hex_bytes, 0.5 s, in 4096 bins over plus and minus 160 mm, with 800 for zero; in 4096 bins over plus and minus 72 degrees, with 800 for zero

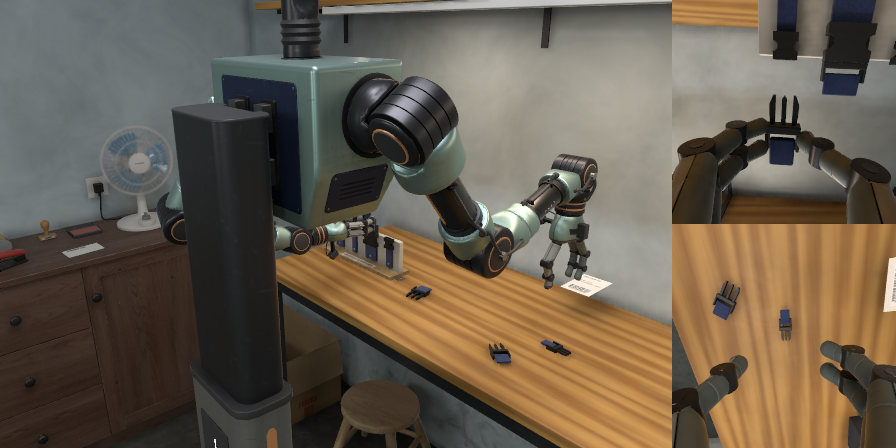R 480 542 1159, 0 100 0, 83 0 56, 69, tips 0 -43 146, 12 42 146, -12 43 147. L 69 534 1542, 80 -1 60, -60 -1 80, 26, tips 0 20 144, 12 -23 146, -12 -23 146. Base. Camera 724, -1 33 94, 100 2 0

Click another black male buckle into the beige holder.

80180580380080080075980080080080080080080080080090A810B948118077FDE8D800800800800800800800800800800800800
